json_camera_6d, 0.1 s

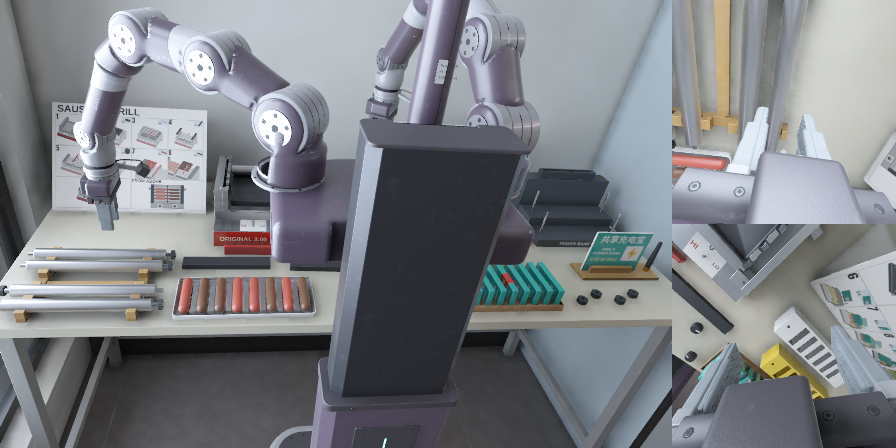R 115 -218 1320, -10 83 54, 39 -47 79, 94. L -537 -9 1159, -12 83 55, -12 -56 82, 33. Base. Camera 1610, 10 -84 -53
{"right": {"position": [0.115, -0.218, 1.320], "rotation": [-0.915, -0.293, 0.276, 0.389, -0.467, 0.794], "gripper": 0.094}, "left": {"position": [-0.537, -0.009, 1.159], "rotation": [-0.986, -0.030, -0.165, -0.119, -0.563, 0.818], "gripper": 0.033}, "base": [0.000, 0.000, 0.000]}

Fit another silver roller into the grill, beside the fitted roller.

{"right": {"position": [0.115, -0.218, 1.320], "rotation": [-0.915, -0.293, 0.276, 0.389, -0.467, 0.794], "gripper": 0.094}, "left": {"position": [-0.574, 0.019, 1.130], "rotation": [-0.986, -0.017, -0.167, -0.130, -0.550, 0.825], "gripper": 0.033}, "base": [0.000, 0.000, 0.000]}
